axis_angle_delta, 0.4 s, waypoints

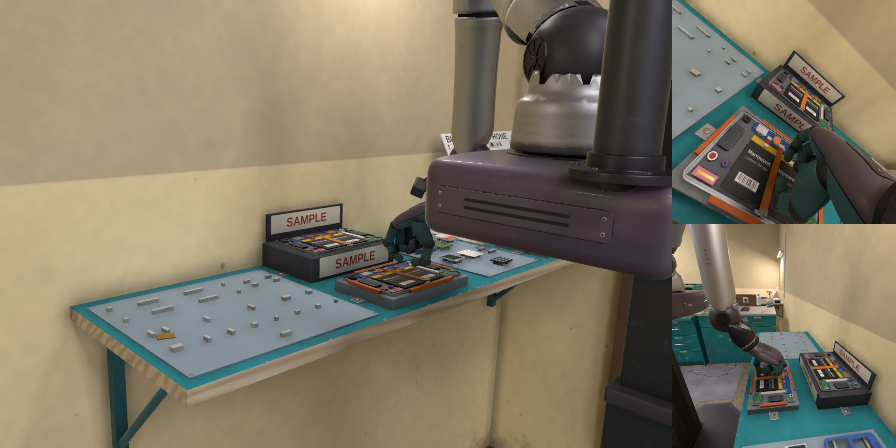R 441 -187 40, 0 0 -100, 100 -1 0, 11, tips 17 29 107, 18 66 108, 6 44 74, -10 40 65, -21 39 59. Base. Camera -255 677 355, 70 -68 -21, -69 -72 3

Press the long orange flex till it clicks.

position: -0.1 0.2 -1.5; rotation: -0.06 -0.10 0.99 4.0; gripper: 1.2; thumb: 0.0 -0.1 0.0; index: 0.0 0.0 0.0; middle: 0.0 0.0 0.0; ring: 0.0 0.0 0.0; little: 0.0 0.0 0.0
base: 0.0 0.0 0.0
